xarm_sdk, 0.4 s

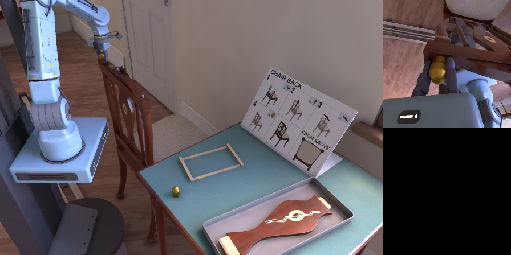R 156 441 980, -1 -1 -100, 86 -51 0, 28. Base. Camera 572 -908 1645, -1 78 -62, 100 1 0
arm.set_servo_cartesian([155.7, 440.5, 980.4, -179.9, 0.5, 59.4])
arm.set_gripper_position(333)
base.move(0.0, 0.0, 0.0)

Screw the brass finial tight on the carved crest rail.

arm.set_servo_cartesian([161.7, 440.5, 980.5, -179.9, 0.5, 70.4])
arm.set_gripper_position(515)
base.move(0.0, 0.1, 0.0)
